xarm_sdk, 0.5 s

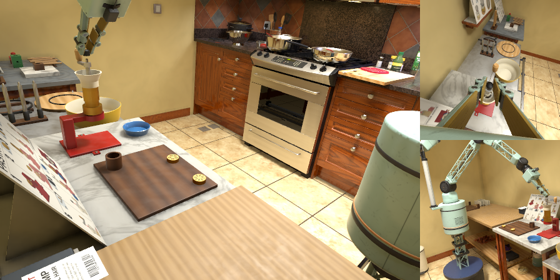R -923 -489 1138, -65 -10 -75, -16 99 1, 20. Base. Camera 64 -814 1299, -66 61 -44, 65 76 7
arm.set_servo_cartesian([-922.7, -489.2, 1137.6, 179.1, -41.3, -170.0])
arm.set_gripper_position(98)
base.move(0.0, 0.0, 0.0)

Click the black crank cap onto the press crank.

arm.set_servo_cartesian([-923.3, -488.6, 1135.0, 179.1, -41.7, -169.8])
arm.set_gripper_position(42)
base.move(0.1, 0.0, 0.0)
